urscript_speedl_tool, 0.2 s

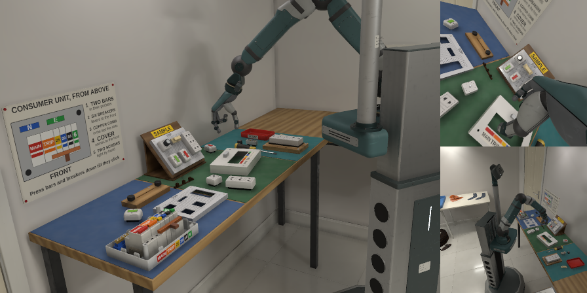R 1 404 1475, 22 97 -7, -93 23 29, 36, tips 15 11 124, 15 82 125, 6 43 74. Base. Camera 586, -2 31 95, 100 6 0

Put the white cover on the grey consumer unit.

speedl(in_tool([0.000, 0.000, 0.000, 0.00, 0.00, 0.00]), a=5)
rq_move(158)
set_thumb([0.000, 0.000, 0.000])
set_index([0.000, 0.000, 0.000])
set_middle([0.000, 0.000, 0.000])
set_base([0.243, -0.003, -0.12])
